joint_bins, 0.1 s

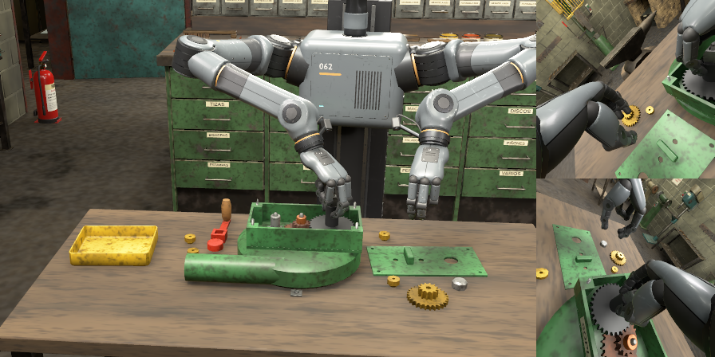R joints 88 57 -90 114 73 -40 34, 567 7 134, 0 0 -100, 64 77 0, 19, tips 16 30 123, 25 65 125, 6 65 125, -13 42 58. L joints 87 84 -94 127 56 -52 71, 577 192 155, 0 0 -100, -99 10 0, 32, tips 16 -22 123, 26 -71 125, 6 -71 124, -13 -40 66. Torso joints 581. Base. Camera 1935 141 763, -91 -18 -38, -20 98 0

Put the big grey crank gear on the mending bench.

130 129 131 128 134 125 125 11 128 128 128 127 127 128 128 128 128 128 129 127 128 128 128 128 128 128 128 85 128 128 128 128 128 128 128 128 128 128 128 128 128 128 128 128
